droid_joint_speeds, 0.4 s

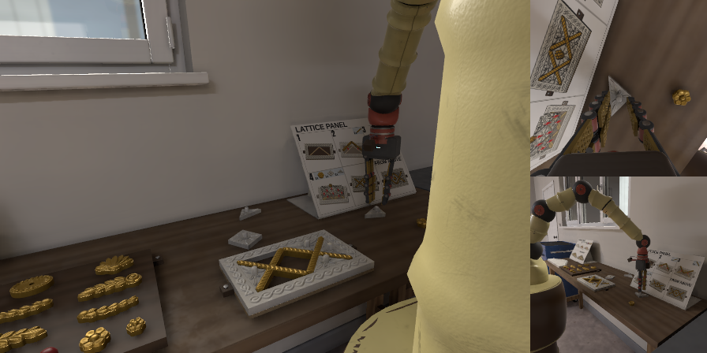R joints 30 25 28 80 0 46 30, 582 -317 859, 1 0 -100, -87 -49 -1, 28. Torso joints 160. Base. Camera -51 256 1160, 91 -32 -27, -35 -94 -5

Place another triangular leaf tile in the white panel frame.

[0.00, 0.04, 0.03, -0.01, 0.00, -0.07, 0.00, 0.79, 0.000, 0.000, 0.000, 0.000]
